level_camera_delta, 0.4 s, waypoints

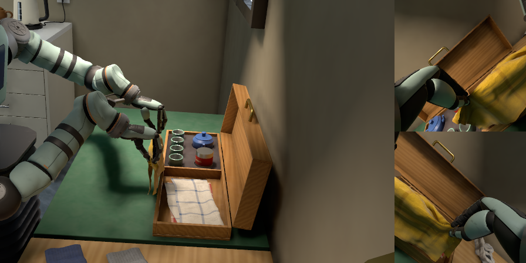R -74 518 1010, 31 94 12, 95 -31 1, 0, tips 13 28 106, 18 41 105, 3 41 107. L -75 518 1185, 32 94 -13, -95 32 -1, 0, tips 10 -30 105, 15 -41 105, 4 -40 105. Base. Camera 1483, 3 40 92, 100 -8 0

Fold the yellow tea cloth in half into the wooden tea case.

R444505512499500509499t501519494i499492497m501492496 L444505512502499510500t504481493i502511496m500505497 B500500500
